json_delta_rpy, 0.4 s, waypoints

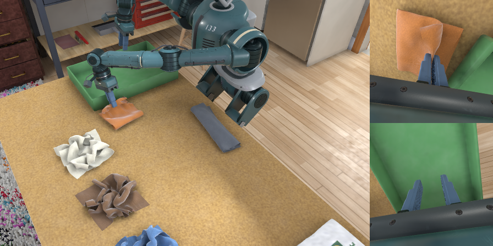R 393 -241 163, 17 -1 -99, -1 -100 1, 36. L 552 -10 47, -7 34 -94, 21 -91 -34, 4. Base. Camera 868 1104 999, -37 -62 -69, -86 51 1

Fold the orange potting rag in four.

{"right": {"position": {"x": 0.1, "y": 0.1, "z": 0.0}}, "left": {"position": {"x": 1.1, "y": -6.7, "z": 0.1}, "rotation": {"roll": -1.8, "pitch": 0.0, "yaw": 0.0}}, "base": {"forward": 0.0, "left": 0.1, "turn_left": 0.0}}
